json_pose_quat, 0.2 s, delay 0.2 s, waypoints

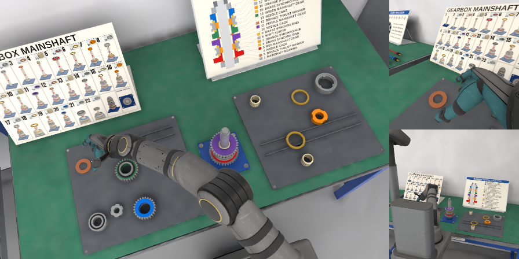R 595 401 53, -12 63 -77, 98 18 0, 54, tips 13 -7 104, 13 84 106, 5 37 62. Base. Camera 151 165 983, 41 -9 -91, -31 -95 -5
{"arm": {"position": [0.595, 0.401, 0.053], "rotation": [0.263, -0.602, -0.721, -0.218], "gripper": 0.054, "thumb": [0.013, -0.007, 0.104], "index": [0.013, 0.084, 0.106], "middle": [0.005, 0.037, 0.062]}, "base": [0.000, 0.000, 0.000]}

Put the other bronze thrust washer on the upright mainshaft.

{"arm": {"position": [0.593, 0.421, 0.031], "rotation": [0.264, -0.600, -0.722, -0.219], "gripper": 0.032, "thumb": [0.013, 0.010, 0.095], "index": [0.013, 0.069, 0.097]}}
